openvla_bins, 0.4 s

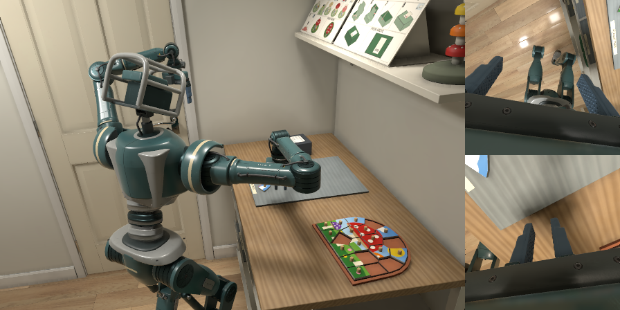R 193 126 1409, 7 90 43, 99 0 -17, 25. L -238 -246 1553, 7 89 44, 85 17 -49, 110. Base. Camera 834, -7 -89 -44

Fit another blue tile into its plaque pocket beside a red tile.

99 108 190 132 157 142 57 128 128 128 128 128 128 255 128 128 128
